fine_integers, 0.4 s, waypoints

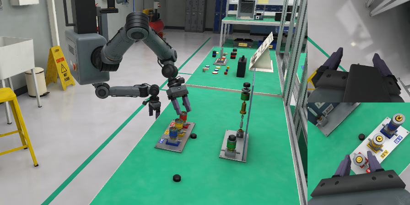R 306 -570 893, 6 -58 -81, -99 -11 0, 51. L 461 41 564, 0 0 -100, 0 -100 0, 94. Base. Camera -407 -1630 1468, 42 82 -39, 89 -46 0
30649,-56961,89284,19774,-17727,6336,5054,46145,4076,56428,-31415,2,0,9400,0,0,0

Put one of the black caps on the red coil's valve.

30833,-56757,90892,19833,-17783,6262,5054,46143,4071,56433,-31416,2,0,9400,-1,0,0
